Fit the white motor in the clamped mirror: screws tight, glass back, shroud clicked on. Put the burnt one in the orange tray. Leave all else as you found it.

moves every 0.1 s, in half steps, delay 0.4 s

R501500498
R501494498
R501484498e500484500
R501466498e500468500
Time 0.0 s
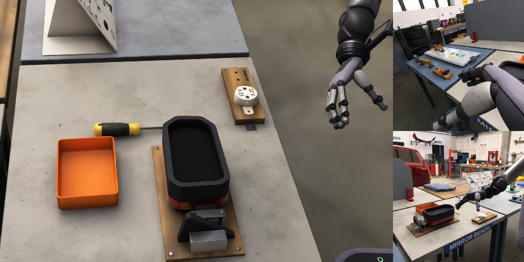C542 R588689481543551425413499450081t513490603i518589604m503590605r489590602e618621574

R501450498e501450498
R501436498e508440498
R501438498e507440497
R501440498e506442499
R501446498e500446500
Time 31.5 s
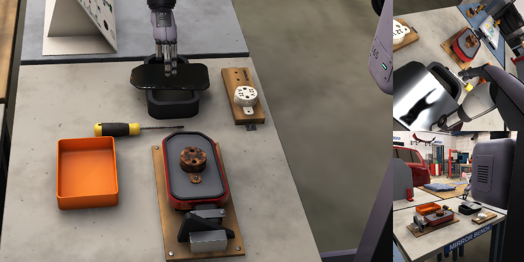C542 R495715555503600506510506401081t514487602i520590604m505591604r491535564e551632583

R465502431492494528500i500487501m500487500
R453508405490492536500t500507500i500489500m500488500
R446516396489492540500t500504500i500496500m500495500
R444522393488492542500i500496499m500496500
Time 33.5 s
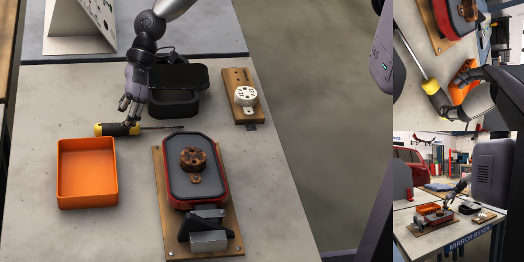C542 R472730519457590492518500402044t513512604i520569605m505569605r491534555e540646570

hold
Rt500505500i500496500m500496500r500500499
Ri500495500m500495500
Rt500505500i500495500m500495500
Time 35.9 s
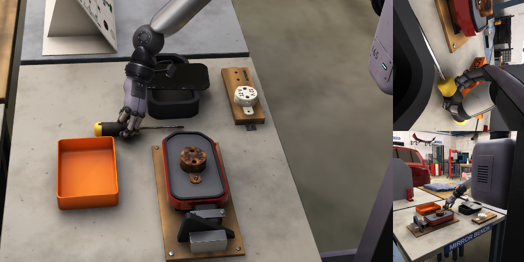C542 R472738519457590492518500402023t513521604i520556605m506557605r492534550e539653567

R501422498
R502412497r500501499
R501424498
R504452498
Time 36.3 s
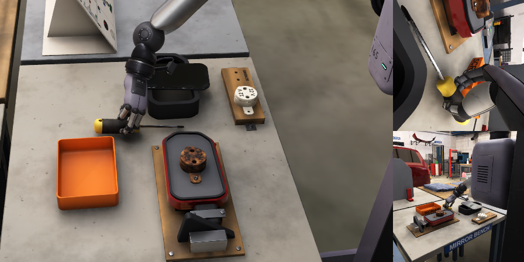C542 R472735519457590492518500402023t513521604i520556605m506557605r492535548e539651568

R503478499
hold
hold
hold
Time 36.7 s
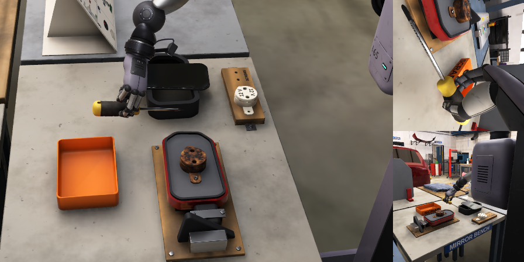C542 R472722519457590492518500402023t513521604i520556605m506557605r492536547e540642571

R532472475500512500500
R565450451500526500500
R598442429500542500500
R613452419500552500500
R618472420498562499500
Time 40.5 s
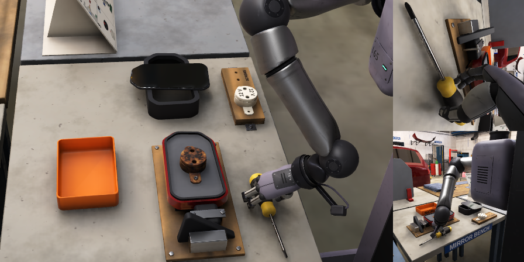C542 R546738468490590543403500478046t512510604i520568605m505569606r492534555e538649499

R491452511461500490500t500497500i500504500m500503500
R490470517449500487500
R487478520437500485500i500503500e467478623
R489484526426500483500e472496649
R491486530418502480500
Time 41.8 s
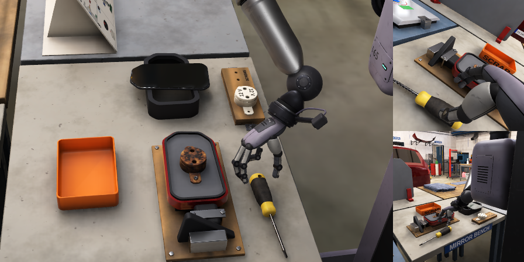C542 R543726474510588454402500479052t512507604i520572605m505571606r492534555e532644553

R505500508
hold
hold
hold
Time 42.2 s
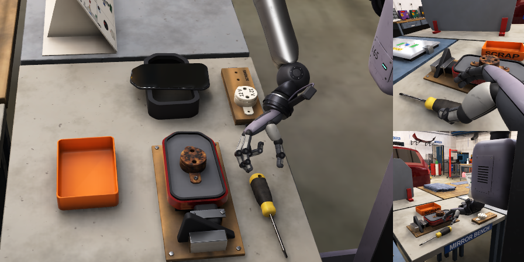C542 R545724481517557420402500479052t512507604i520572605m505571606r492534555e548656579

R492524490485500498500t500501500i500499500m500499500
R485548482475500494500
R488562478475500494500e501566472
R495556481483500497500e497554470
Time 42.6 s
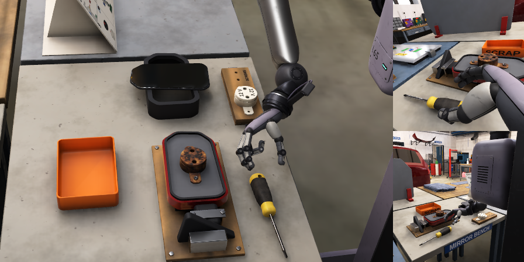C542 R546724482519553418402500478052t512507604i520572605m505571606r492534555e551657581

R501548484
R503542488
R502528492
hold
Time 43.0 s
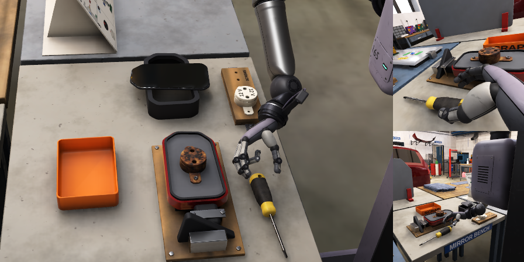C542 R544730480520544413402500478051t512508604i520571605m505571606r492534555e550664578

R501504498
Rt500504500i500496500m500496500
Rt500505500i500495500m500495500
Rt500505500i500495500m500495500
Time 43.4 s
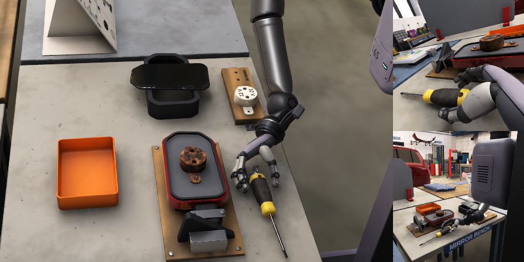C542 R544737478520541411402500478050t512508604i520571605m505571606r492534555e549670574

Rt500504500i500495500m500494500
Rt500504500i500495500m500494500
Rt500504500i500495500m500494500
Rt500504500i500495500m500494500
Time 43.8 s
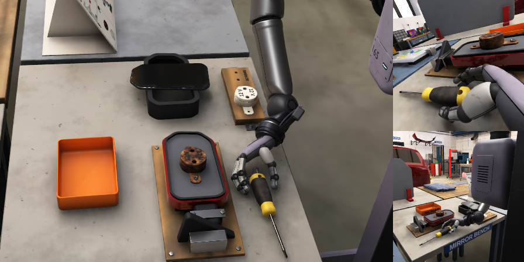C542 R544738478520541411402500478045t513510604i520568605m505568606r492534555e549670573

Rt500504500i500495500m500494500
Rt500499500i500495500m500499499
Ri500495500m500500499
Ri500495500
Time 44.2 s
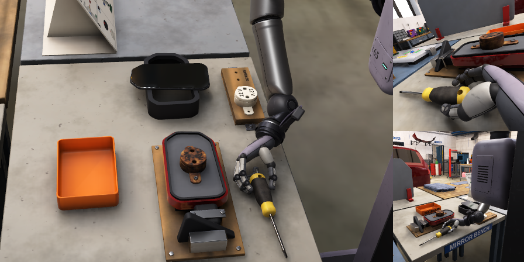C542 R544738477520541411402500478034t513515604i520562605m505561606r492534555e549670573

Rt500507499i500498499m500496499
Rt501519496i499494498m500491497r500500498
Rt503529492i498489496m500487496
Rt503529491i498487496m499487495r500500497
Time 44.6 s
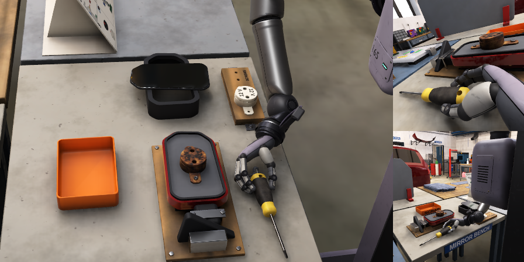C542 R544738477520541411402500478031t513514605i520557606m505559605r492534555e549670573

Rt502520495i498490497m499490497
Rr500500498
Rr500500498
Rr500500498
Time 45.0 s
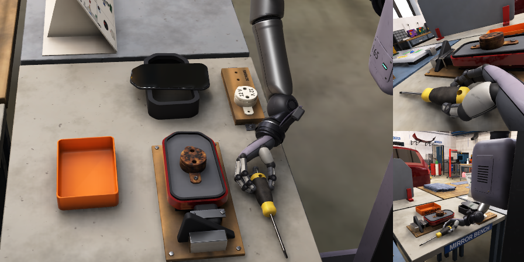C542 R544738477520541411402500478027t513517604i520556605m506557605r492534554e549670573

hold
Rr500500498
R495478497
R487438494504500500500
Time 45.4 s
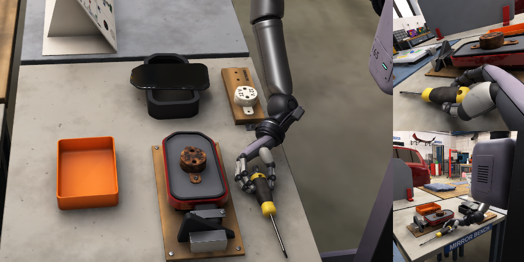C542 R544738477520541411402500478027t513517604i519556605m505557605r492534551e549670573

R470400496508500502500t501519495r500501499
R455378501512500503500
R439370512522498506500t502522494i499489497m500489496r500501499e509392546
R425366527532498508500t502525492i499488496m500488495r500501499e522378549
R421368536539498512500t502528491i499486495m500487494
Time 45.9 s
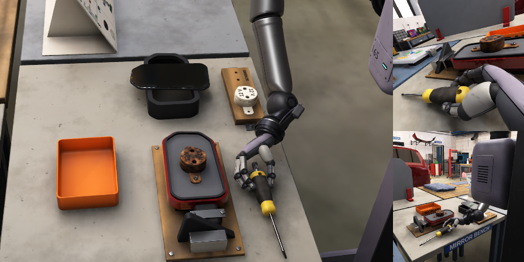C542 R544735477520542411402500478027t513517604i519556605m505557605r492534549e549668574

R426376539544498513500e526362523
R432388538545496514500r500501499e522354502
R439394535550496514500t503528491e522338476
R442394533556496516500e526306439
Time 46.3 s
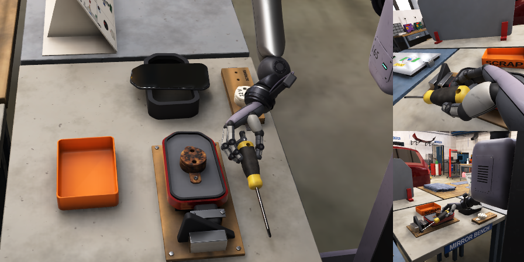C542 R534715479518553417402499478026t512517604i520556605m505557605r492535548e550651582

R445396532564498518500e541282396
R450402528572498521500e563278351
R459410521577500524500e586294306
R468426511580500526500e600334277
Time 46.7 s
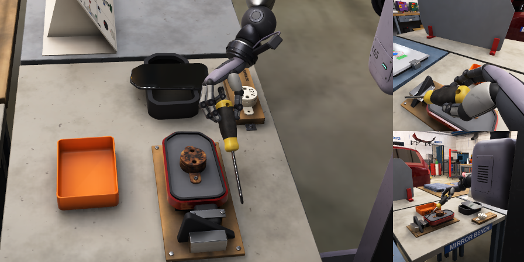C542 R522696487515573434403498476026t511517604i521555605m505556604r492536547e554626583

R476444501582500527500e599386274
R478466494583498525500e571442304
R480484487582502523500t505528491m500488495e540482336
R483498490562540510500
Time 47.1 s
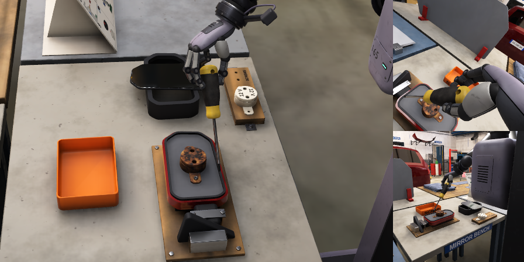C542 R514681493508594467404499472026t511517604i521555605m505556604r492536546e562591562

R488504493535588500500e471526407
R495504497513626498500e449540431
R498504499503642499500e426550452
R501504503501646498500
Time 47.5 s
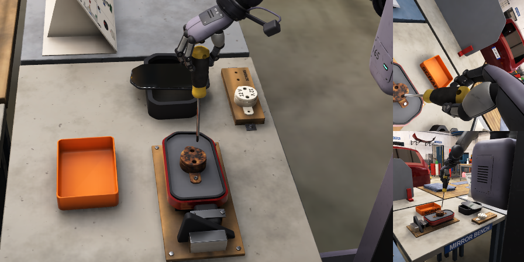C542 R509673494493599514404498471026t512517604i521555605m505556605r492536546e574577529

R501504503501648498500e417566468
R501504503501648498500e415572481
R500502504501646498500e413576500
R500502507501646498500
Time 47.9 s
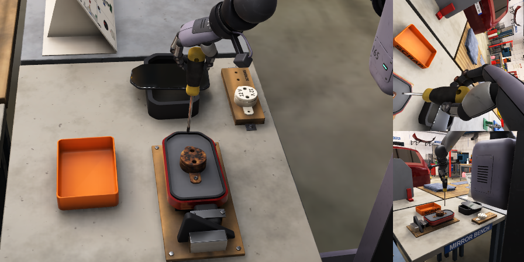C542 R507674494508595529404499529026t513517605i521555605m505556604r492536546e568582515

R502502508501646498500e430568525
R503502507501646498500e434564546
R504502505501646498500e433564586
R503502507501646498500e439562618
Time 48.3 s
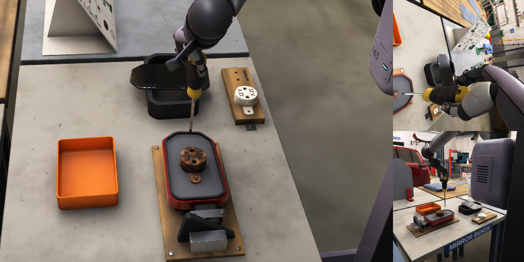C542 R508675494527595512460500592026t513517605i521555605m505556604r492536546e553593511

R505502508501648498500e451560644
R506500509503648499500e471558658
R509500505503648499500e492558669
R511500502501648498500e511564673
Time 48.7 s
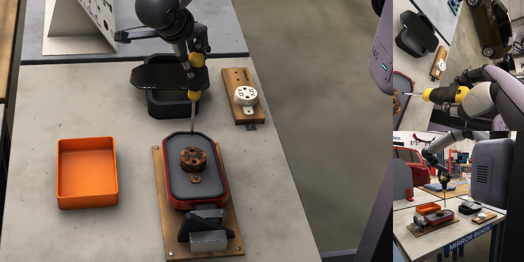C542 R508676494528595487542500591026t513517605i521555605m505556604r492536546e542604518

R510498499501648498500e532556665
R508498498500650500500
R508496495500644500500
R507496493498606499500
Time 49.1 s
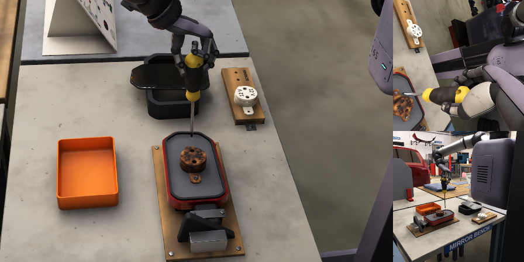C542 R508677494509595471596499528026t513517605i521555605m505556604r492536546e536614543

hold
hold
hold
hold
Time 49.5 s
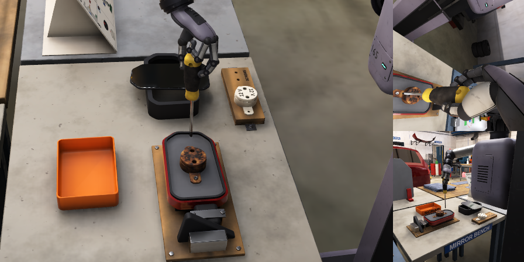C542 R508677495484595475584500446026t513517605i521555605m505556604r492536546e543620568

R503498499
R506502499501500503500
R509510496503502507500
R512518496505502508500
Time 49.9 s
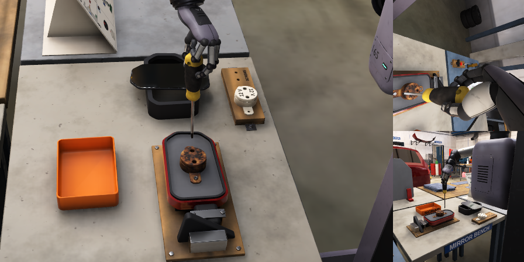C542 R508677494479595478568498427026t513517605i521555605m505556604r492536546e547619573

R509522496
R506524499
R501524498
R501520498
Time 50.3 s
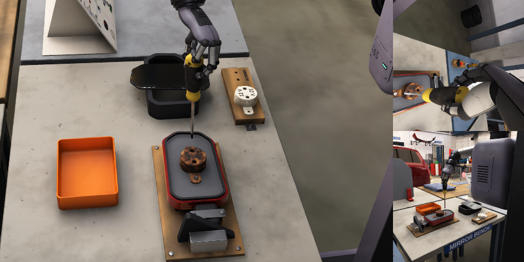C542 R508677494478595479568499426026t513517605i521555605m505556604r492536546e547619573

hold
hold
hold
hold
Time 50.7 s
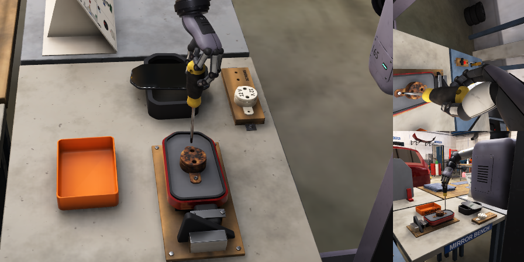C542 R509681494476595481567502426026t513517605i521555605m505556604r492536546e547620573

R501510498
R501522498499492502500
R499522502499452502500
R498512503502404501500
R497508505502366501500
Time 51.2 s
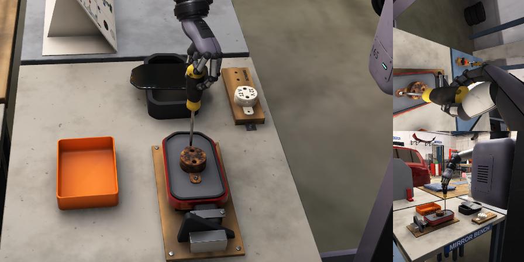C542 R509683494476595480567502426026t513517605i521555605m505556604r492536546e546620573

R493508503501350498500
R493506500501346498500
R491506499501346498500
R492504498503346499500
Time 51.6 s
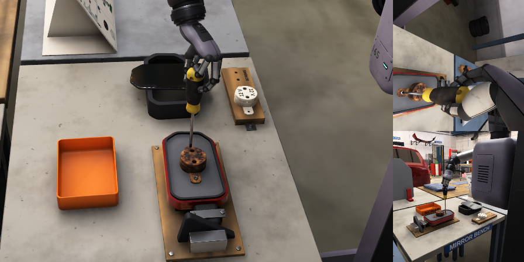C542 R509685495479595475582503442026t513517604i521555605m505556604r492536546e543623570

R494506494503344499500e484486385
R494504491503344499500e504452387
R494504491503344499500e519428397
R495504492503346499500e525430421
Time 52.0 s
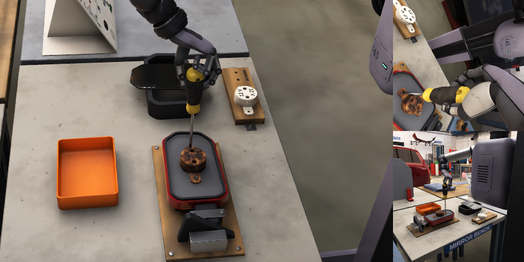C542 R509685495505595468597503525026t513517604i521555605m505556604r492536546e534626552

R497504493503346499500e526440457
R500504493502346501500
R500504493502344501500
R501504491502344501500
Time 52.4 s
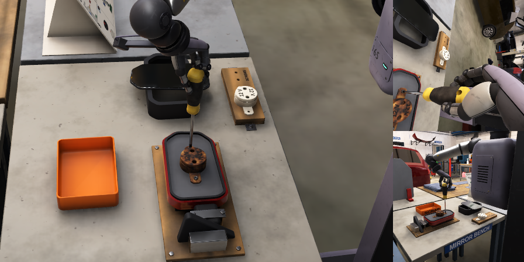C542 R508686495527595484542504591026t513517605i521555605m505556604r492536546e533620533

R504504490502344501500t503529490i497487496m500489496
R508504491502344501500
R510504492500344500500
R510504495500344500500
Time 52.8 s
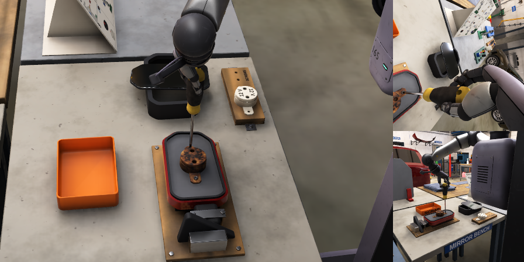C542 R508685494529595511456503590026t513517605i521555605m505556604r492536546e537610529

R511504497500344500500
R513506498502344501500
R513504501502352501500
R512492500502394501500e536514590
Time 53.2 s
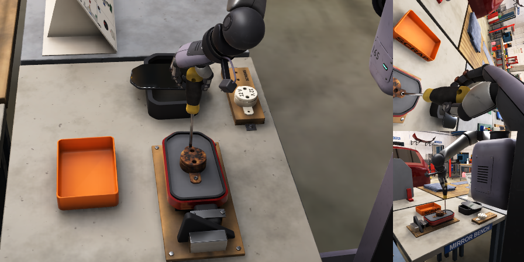C542 R507685494509595530403502523026t513518604i520556605m506557605r492536546e541604539

R507482500499450502500e524504548
R499482497500528500500
R494488494500590500500
R493494493500632500500
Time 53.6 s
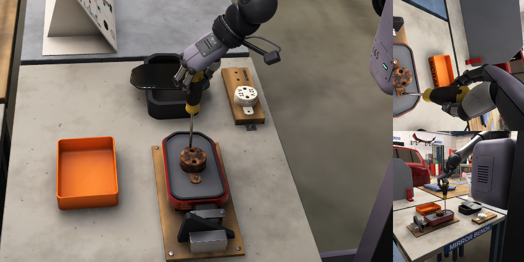C542 R508685493483595526421502439026t512518604i520556605m506557605r492536546e547603559

R491496495499648502500
R493496500499652502500
R495498504499654502500
R497498505500654500500
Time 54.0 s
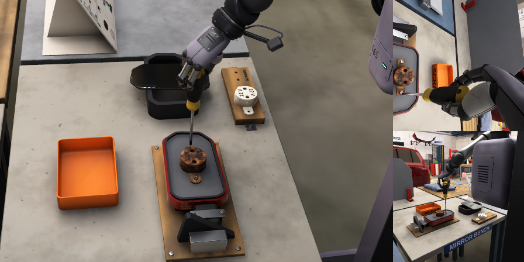C542 R508683494482595526422503437026t513518604i520556605m506557605r492536546e549602561

R500498504502652501500
R500498504501652498500
R503498507501652498500
R502498508500652500500
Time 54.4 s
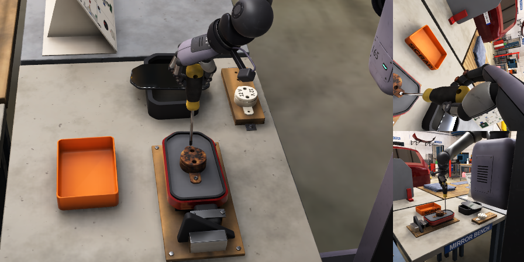C542 R507683494508595530402502518026t513518604i520556605m506557605r492536546e543601540

R504498509500652500500
R505498508500652500500
R507498507500652500500
R509498505501652498500e487528563
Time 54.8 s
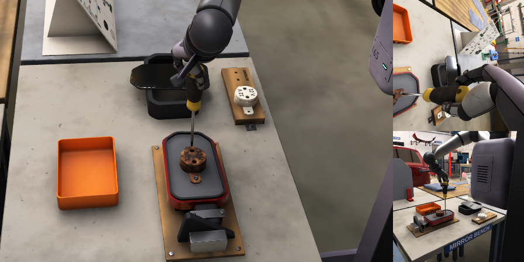C542 R508683494529595512453503588026t513518604i520556605m506557605r492536546e539607528

R511498505501652498500
R512498500499654497500e502522612
R513498498500654500500e512536641
R513498498500654500500e525550658
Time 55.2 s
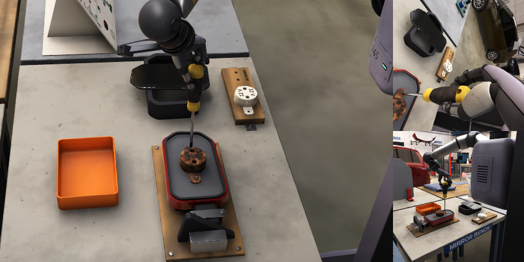C542 R508683495528595485538503592026t513518604i520556605m506557605r492536546e535614529

R511496497500654500500e543534651
R510494495498654499500
R508494491498646499500
R508494491496604500500
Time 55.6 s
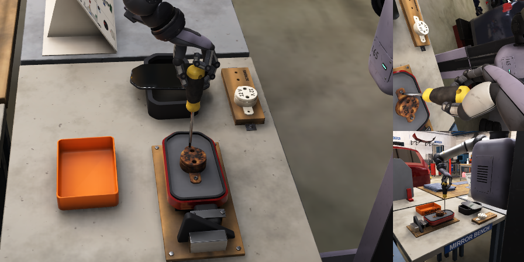C542 R509684495507595469596503529026t513518604i520556605m506557605r492536546e535618546

hold
hold
R500498496500504500500
hold
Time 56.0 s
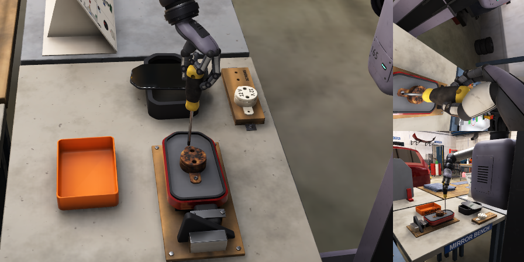C542 R509684495480595476583503444026t513518604i520556605m506557605r492536546e543621569

hold
R503498499
R503506499
R501516498501498498500
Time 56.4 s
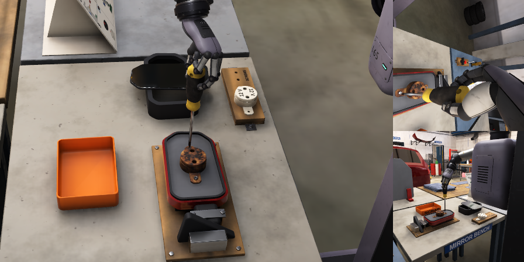C542 R509683494475595480567502426026t513518604i520556605m506557605r492536546e547620573

R500522500502472497500
R496516502501426498500
R495508504501382498500
R493506503501356498500
